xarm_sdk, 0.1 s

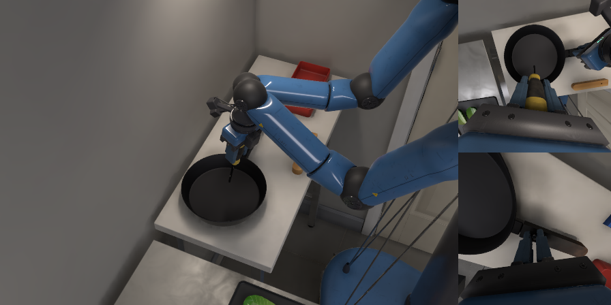R 540 -169 63, 0 0 -100, 32 -95 0, 13. L 548 8 222, 15 -7 -99, -60 -80 -3, 30. Camera 429 885 1279, 10 -64 -77, -99 -13 -2
right.set_servo_cartesian([540.3, -168.8, 63.0, -179.9, 0.2, 18.6])
right.set_gripper_position(117)
left.set_servo_cartesian([547.8, 8.4, 221.6, -178.0, -9.7, -36.9])
left.set_gripper_position(270)

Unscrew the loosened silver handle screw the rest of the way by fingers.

right.set_servo_cartesian([540.3, -168.7, 63.2, -179.9, 0.1, 18.8])
right.set_gripper_position(57)
left.set_servo_cartesian([547.6, 8.5, 221.7, -178.0, -9.7, -36.9])
left.set_gripper_position(181)
